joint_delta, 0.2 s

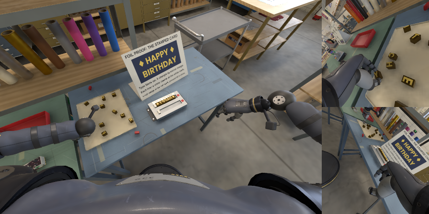R joints 3 71 -19 112 99 -56 -55, 400 -300 133, 1 5 -100, 34 94 5, 21, tips 15 22 125, 15 72 126, 7 43 74, -10 40 66, -21 39 59. L joints 31 71 -78 120 23 -95 144, 328 421 32, 0 6 -100, -16 -99 -6, 9, tips 15 -29 124, 15 -63 125, 7 -43 72, -10 -40 63, -21 -39 57. Torso joints 830. Base. Camera 119 3 676, 52 2 -85, 3 -100 0

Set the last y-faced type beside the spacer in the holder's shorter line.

R499501500500501501499501t500500500i500500500m500500500r500500500l500500500 L517530523551529468486491t502481494i503517494m500500497r500500498l500500498 B500500500
